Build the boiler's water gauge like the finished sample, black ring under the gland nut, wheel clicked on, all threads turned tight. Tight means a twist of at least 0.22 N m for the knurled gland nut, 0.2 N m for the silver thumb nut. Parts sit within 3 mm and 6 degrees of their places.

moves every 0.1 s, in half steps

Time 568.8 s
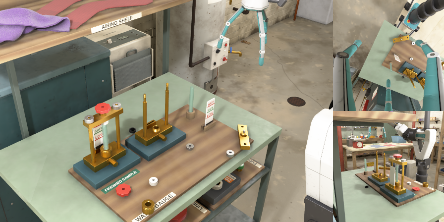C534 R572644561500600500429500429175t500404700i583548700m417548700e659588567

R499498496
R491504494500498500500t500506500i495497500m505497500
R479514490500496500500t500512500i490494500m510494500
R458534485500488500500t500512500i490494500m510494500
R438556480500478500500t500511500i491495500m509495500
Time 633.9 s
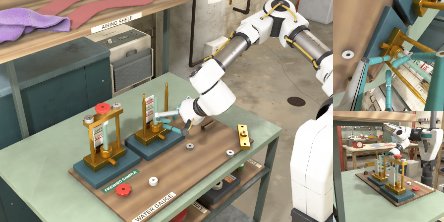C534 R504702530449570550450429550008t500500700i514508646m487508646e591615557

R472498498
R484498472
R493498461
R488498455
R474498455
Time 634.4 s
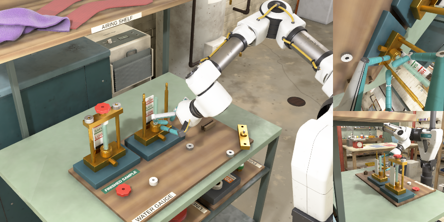C534 R502702527450571550450429550008t500500700i514508646m487508646e587615555

R460498467
R454498486
R454498497
R463498492
R483500478t500505498
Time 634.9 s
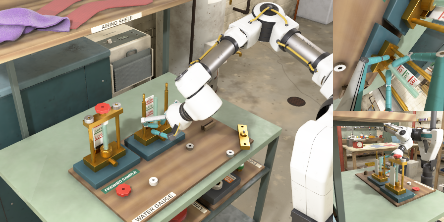C534 R494702523450571550450429550009t500499700i514508646m487508646e581616552

R532498476
R575498490
R579498538t500499501
R559498579
R527498576
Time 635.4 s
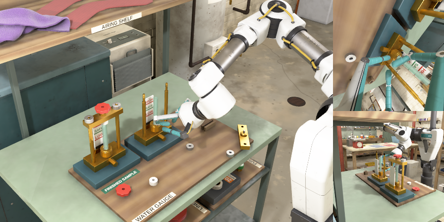C534 R504702528449570550450429550008t500500700i514508646m487508646e588615556

R510498546
hold
hold
hold
hold
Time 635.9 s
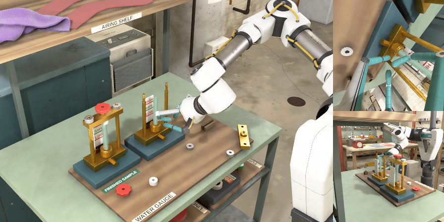C534 R505702532450571550450429550008t500500700i514508646m487508646e593615559

R478498493
R463500489500502500500
R465500478
R481500469
R493498461
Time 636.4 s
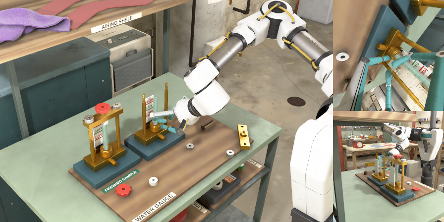C534 R502702530451571551450429551008t500501700i514508646m487508646e589616556

R487496453
R471496454
R456496464
R451498485
R454498500t500503499
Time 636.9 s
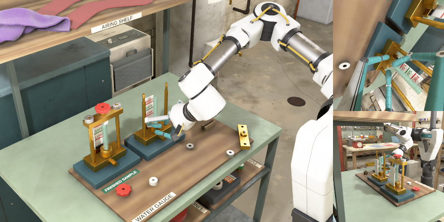C534 R496702522450571550450430550010t500496701i514508646m487508646e582616552

R466500492t500505498
R484500477
R534498475t500504498e501492497
R574496491t500501500e535482520
R579496538t500499501
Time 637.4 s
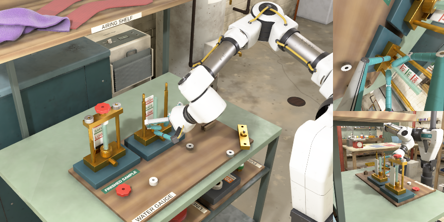C534 R499702521450571550450429550009t500502699i514508646m487508646e581616551

R556498578t500498501
R511498573
R477500540
R472498498
R482498471
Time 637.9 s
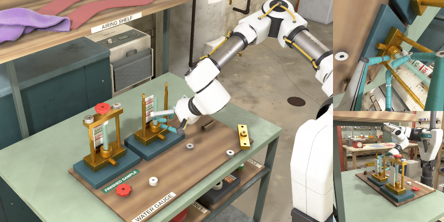C534 R501702531450571550450429550008t500500700i514508646m487508646e590615557

R492498460
R487496453
R474498455
R460498467
R454500486
